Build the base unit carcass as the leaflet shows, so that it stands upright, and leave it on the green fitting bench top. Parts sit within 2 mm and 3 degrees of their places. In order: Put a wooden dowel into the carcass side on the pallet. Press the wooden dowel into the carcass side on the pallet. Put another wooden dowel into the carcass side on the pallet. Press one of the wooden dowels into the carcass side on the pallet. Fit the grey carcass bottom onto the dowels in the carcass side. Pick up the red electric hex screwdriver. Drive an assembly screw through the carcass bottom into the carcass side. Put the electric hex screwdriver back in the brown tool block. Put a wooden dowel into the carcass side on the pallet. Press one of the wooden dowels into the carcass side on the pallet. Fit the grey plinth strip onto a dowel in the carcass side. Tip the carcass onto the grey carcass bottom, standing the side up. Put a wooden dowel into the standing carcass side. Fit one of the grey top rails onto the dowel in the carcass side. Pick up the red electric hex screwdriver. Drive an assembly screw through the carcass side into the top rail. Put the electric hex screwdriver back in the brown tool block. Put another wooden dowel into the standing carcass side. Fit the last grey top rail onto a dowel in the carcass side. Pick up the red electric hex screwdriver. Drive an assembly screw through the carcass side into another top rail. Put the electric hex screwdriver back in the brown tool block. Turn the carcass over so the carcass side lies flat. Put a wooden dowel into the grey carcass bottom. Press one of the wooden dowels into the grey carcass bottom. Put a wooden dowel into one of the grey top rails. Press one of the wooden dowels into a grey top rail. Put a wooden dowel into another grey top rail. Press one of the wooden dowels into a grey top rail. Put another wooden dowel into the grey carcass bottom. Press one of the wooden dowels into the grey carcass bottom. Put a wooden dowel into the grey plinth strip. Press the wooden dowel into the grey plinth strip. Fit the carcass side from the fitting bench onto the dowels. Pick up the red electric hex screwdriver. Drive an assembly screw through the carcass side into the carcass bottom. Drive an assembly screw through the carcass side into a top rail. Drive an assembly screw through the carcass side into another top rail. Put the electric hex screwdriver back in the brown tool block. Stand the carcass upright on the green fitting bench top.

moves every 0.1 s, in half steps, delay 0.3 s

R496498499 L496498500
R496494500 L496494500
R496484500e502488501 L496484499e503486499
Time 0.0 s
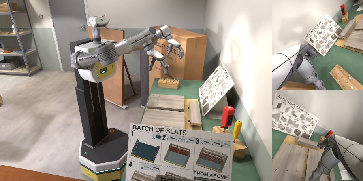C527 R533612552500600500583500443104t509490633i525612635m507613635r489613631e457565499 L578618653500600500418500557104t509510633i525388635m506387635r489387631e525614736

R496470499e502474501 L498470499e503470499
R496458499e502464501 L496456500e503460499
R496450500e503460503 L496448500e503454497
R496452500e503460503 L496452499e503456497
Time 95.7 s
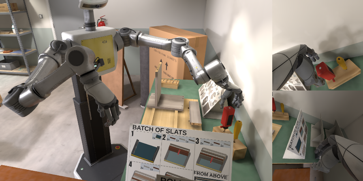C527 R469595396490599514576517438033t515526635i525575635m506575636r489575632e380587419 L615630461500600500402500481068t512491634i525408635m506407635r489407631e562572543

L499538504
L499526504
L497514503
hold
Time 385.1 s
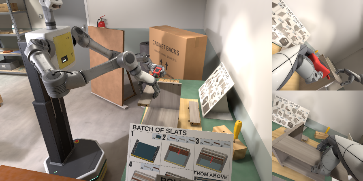C527 R512618485501598521596505471054t513515634i525584635m507586635r489586632e404582447 L531619563472497404404496528035t515473633i523421636m505422635r488433630e447623669

Rt500556477 Lt506451476
Rt500556477 Lt506451476
Rt500556477 Lt506451476r500499500
Rt500556477 L488492482t506452476
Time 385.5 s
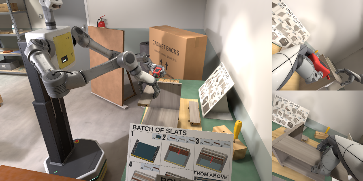C527 R512618485501598521596505471054t513515634i525584635m507586635r489586632e404582447 L531620563472498404404497528035t515473633i523421636m505422635r488432631e447623669

Rt500556477 Lt506452476r501499500
R498498512t500556477 Lt506451476r501501500
Rt500556477 Lt506452476r501502499
Rt500556477 Lt506452476r501500500
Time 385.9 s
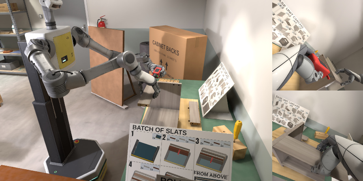C527 R512618484501598521596505471054t513515634i525584635m507586635r489586632e404582447 L531620563472498404404497528035t515472633i523421636m505422635r488432631e447623669

Rt500556477 Lt506452476r501499500
Rt500556477 Lt506452476r501500500
Rt500556476 Lt506452476
Rt500556476 Lt506452476
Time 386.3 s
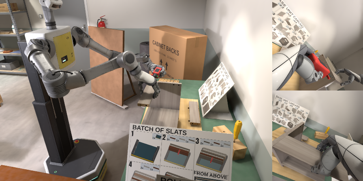C527 R512618484501598521596505471054t513515634i525584635m507586635r489586632e404582447 L531619563472498404404497528035t515472633i523420636m505422635r488433630e447622669

Rt500556477 L489492485498502493500t506452476r501499500
R496498509t500556477 L491492490502502507500t506452476e512482502
R496498505t500556477 L493490497505500519500t506452476e524458520
R495498502t500556477 L494490500507500526500t506452476r501502499
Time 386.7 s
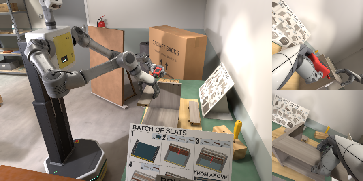C527 R512618484501598521596505471054t513515634i525584635m507586635r489586632e404582447 L531620563472498404404495528035t515472633i523420636m505422635r488434630e448622669

R495498502t500556476 L493492502509500531500t506452476i498535487r501505499
R496498500t500555477 L496494505509500531500t507451476
Rt500556477 L497494507509500527500t507451476r500502500
Rt500555477 L498496510507502516500t507451475r500494502
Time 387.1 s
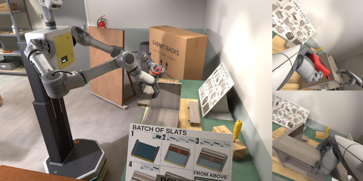C527 R512618484501598521596505472054t513516634i525585635m507586635r490586632e404582447 L531619563472497404408472527035t515473633i525421636m506421635r488433630e453610677

Rt500556477 L500494511t507451475
Rt500555477 L500496511500500500500t507451475m499520493r500495501
Rt500556477 L501496513t507451475r500502499
Rt500556477 L501496515t508451475r500506498
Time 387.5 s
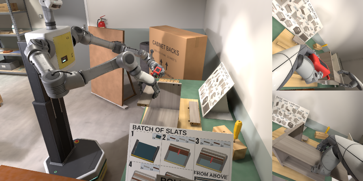C527 R512618484501598521596505472054t513516634i525585635m507586635r490586632e404582447 L531619565472498404413459526035t515473633i527422636m507421635r489431631e455603679

Rt500556477 L501496515t508451475r500507498
Rt500555477 L500496511t508451475r500502499
Rt500555477 Lt508451475i495535487r500494501
Rt500556477 Lt509451475r500493502
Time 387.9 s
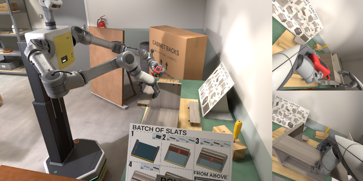C527 R512618484501598521596506472054t513516634i525585635m507586635r490586632e404582447 L532619568472498404412459526035t515473633i527422636m507421635r489435630e454604680

Rt500556477 Lt509451475r500500501
Rt500556477 Lt509450475i491534487r500507498
Rt500555477
Rt500555477 Lr500496501
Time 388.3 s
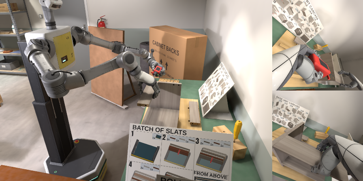C527 R512618484501598521596506471054t513516634i525585635m507586635r490586632e404582447 L532619568472498404412459526035t515473633i531423636m509421635r489430631e454604680

R496498500t500556477
Rt500556477
Rt501555477
Rt501555477
